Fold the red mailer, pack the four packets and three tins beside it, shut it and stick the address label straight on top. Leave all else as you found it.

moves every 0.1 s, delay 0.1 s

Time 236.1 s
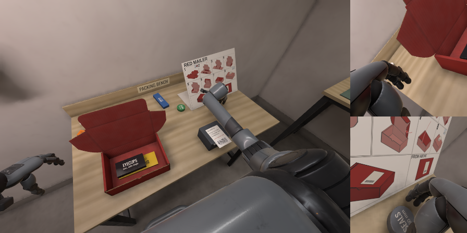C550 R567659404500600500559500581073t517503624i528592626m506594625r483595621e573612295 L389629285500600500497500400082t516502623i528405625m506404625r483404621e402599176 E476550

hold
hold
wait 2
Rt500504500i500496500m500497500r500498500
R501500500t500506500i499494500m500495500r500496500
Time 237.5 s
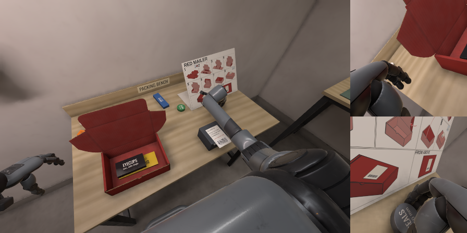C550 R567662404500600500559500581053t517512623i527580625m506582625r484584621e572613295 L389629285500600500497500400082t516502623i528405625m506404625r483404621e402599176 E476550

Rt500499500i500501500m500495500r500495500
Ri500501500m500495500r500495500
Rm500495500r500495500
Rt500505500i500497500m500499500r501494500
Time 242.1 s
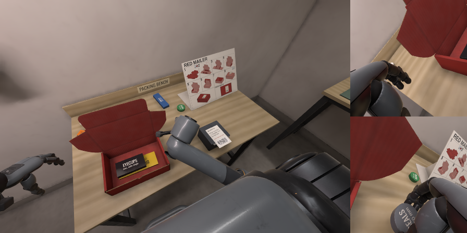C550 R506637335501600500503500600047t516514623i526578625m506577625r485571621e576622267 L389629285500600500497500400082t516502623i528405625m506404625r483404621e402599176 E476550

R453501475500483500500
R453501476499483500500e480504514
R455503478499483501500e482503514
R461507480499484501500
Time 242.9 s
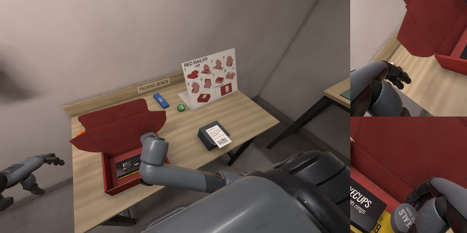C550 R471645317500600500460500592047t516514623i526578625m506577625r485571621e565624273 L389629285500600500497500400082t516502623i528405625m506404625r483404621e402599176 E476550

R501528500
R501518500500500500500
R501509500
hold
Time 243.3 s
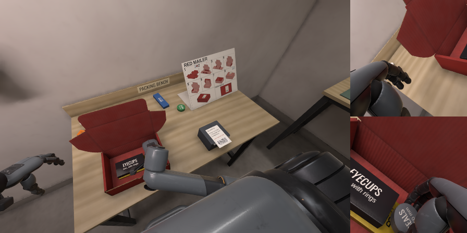C550 R471657316500600500460500592047t517514623i526578625m506577625r485571621e567624270 L389629285500600500497500400082t516502623i528405625m506404625r483404621e402599176 E476550

hold
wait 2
Rt501511499i499493499m500496499
Rt500501500i500499500m500499500
Rt500499500i500501500m500501500r500501500
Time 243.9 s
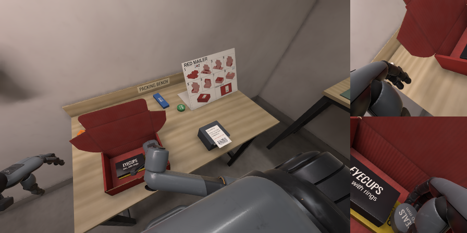C550 R471658316500600500460500592048t517513623i526578625m506577625r485571621e567624270 L389629285500600500497500400082t516502623i528405625m506404625r483404621e402599176 E476550

Rt500499500i500502500m500502500r500502500
Rt500499500i500502500m500502500r500503500
Rt500498500i500503500m500503500r500504500
Rt500493500i501508500m500509500r499512500
Rt500491500i501510500m500511500r499515500
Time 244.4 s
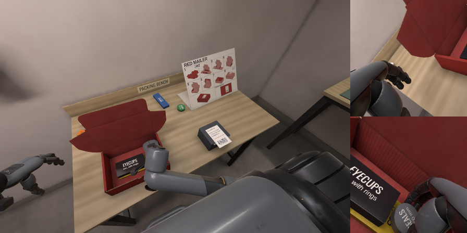C550 R471658316500600500460500592055t517510623i527582625m506581625r485575621e567624270 L389629285500600500497500400082t516502623i528405625m506404625r483404621e402599176 E476550

Rt500493500r499514500
Rt500497500
hold
hold
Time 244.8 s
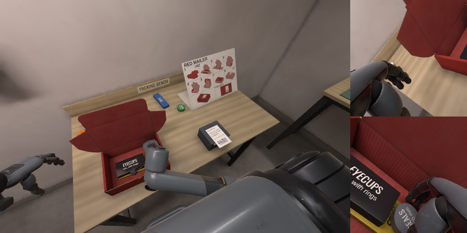C550 R471658316500600500460500592072t517502624i528591625m506591625r483591621e567624270 L389629285500600500497500400082t516502623i528405625m506404625r483404621e402599176 E476550

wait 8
R500487500t500496500i500504500m500504500r500504500e499499505
R500474500e496499507
R500461501e492500508
R503455502e490501509
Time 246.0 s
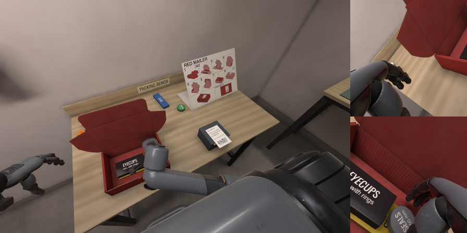C550 R471654316500600500460500592076t517500624i528593625m506593625r483593621e567624272 L389629285500600500497500400082t516502623i528405625m506404625r483404621e402599176 E476550

R516463505498499498500m500501500
R530477510496498497500
R542489515495498496500
R550496517495499495500
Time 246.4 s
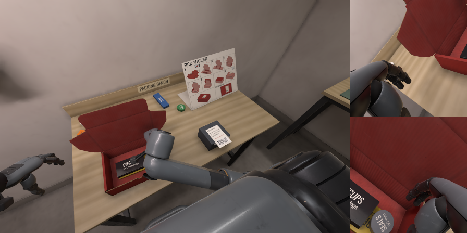C550 R478638319502600498459503591080t517498624i528595625m506595625r483595621e568623274 L389629285500600500497500400082t516502623i528405625m506404625r483404621e402599176 E476550

R552500519494498495500
R549500521494498495500
R542500525495498495500e522488503
R535500529496498495500e516489509
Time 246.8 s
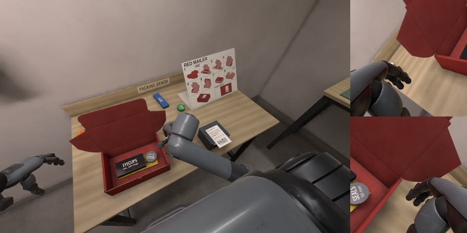C550 R497637325508599490457512589080t517498624i528595625m506595625r483595621e580619271 L389629285500600500497500400082t516502623i528405625m506404625r483404621e402599176 E476550

R527500534499497497500
R520500538502497498500
R513499543504496499500
R506499547506495499500
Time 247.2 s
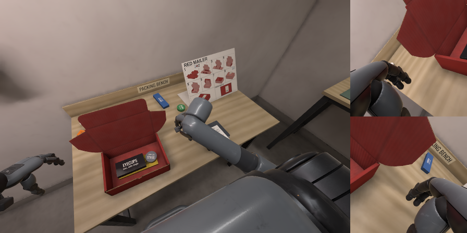C550 R512637341514598487454518587080t517498624i528595625m506595625r483595621e585615276 L389629285500600500497500400082t516502623i528405625m506404625r483404621e402599176 E476550

R500500550506495499500
R496500552506496500500
R495500554506496500500
R495500554507495500500
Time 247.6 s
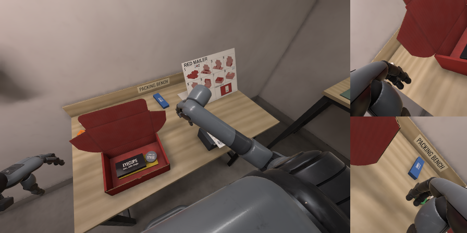C550 R514637360516599495448513584080t517498624i528595625m506595625r483595621e583612287 L389629285500600500497500400082t516502623i528405625m506404625r483404621e402599176 E476550

R496499554507495500500
R496500553506495500500
R495500553506495500500
R495503550507496500500
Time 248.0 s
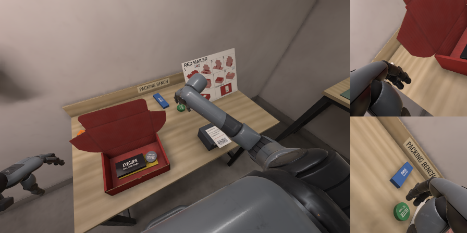C550 R512637386516599505441506581080t517498624i528595625m506595625r483595621e576608300 L389629285500600500497500400082t516502623i528405625m506404625r483404621e402599176 E476550

R496517536505497500500
R498529520503498500500
R499522508
R499508501
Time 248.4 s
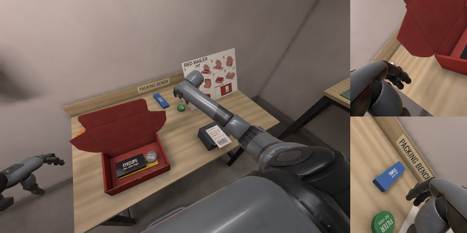C550 R511643403516598511438501578080t517498624i528595625m506595625r483595621e570605307 L389629285500600500497500400082t516502623i528405625m506404625r483404621e402599175 E476550

hold
hold
hold
hold
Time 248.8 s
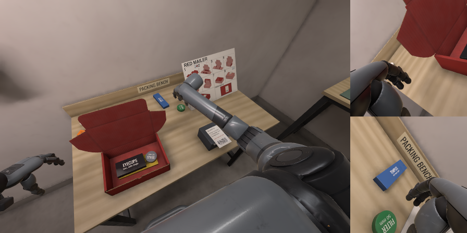C550 R510645403516598513438500578080t517498624i528595625m506595625r483595621e569606306 L389629285500600500497500400082t516502623i528405625m506404625r483404621e402599176 E476550

R500517500
R500532500
R500533499
R500524499
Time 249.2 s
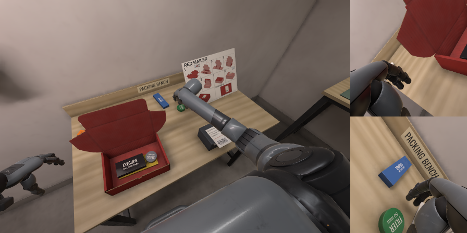C550 R510652403516598512438500578080t517498624i528595625m506595625r483595621e568607305 L389629285500600500497500400082t516502623i528405625m506404625r483404621e402599176 E476550

R501519499
R500516500501499500500
R500510500
hold
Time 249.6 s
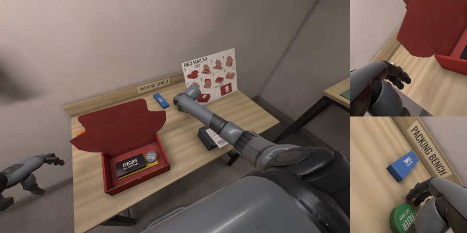C550 R510662403516598513437500578080t517498624i528595625m506595625r483595621e566609304 L389629285500600500497500400082t516502623i528405625m506404625r483404621e402599176 E476550

hold
Rt500503500i500497500m500497500r500498500
R500501500t500505500i499495500m500495500r500496500
Rt500505500i499494500m500495500
Rt500505500i499494500m500495500r500496500
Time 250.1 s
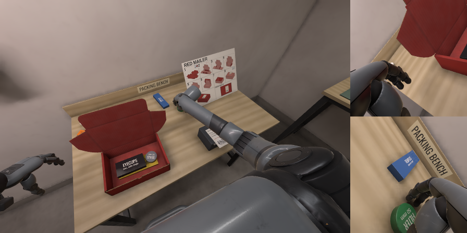C550 R510662403516598514437499578074t517502624i528592624m506591625r483592621e566609304 L389629285500600500497500400082t516502623i528405625m506404625r483404621e402599176 E476550

Rt500505500i499494500m500495500r500496500
Rt500505500i499494500m500495500r500496500
Rt500505500i499494500m500495500r500496500
Rt500504500i499494500m500495500r500496500
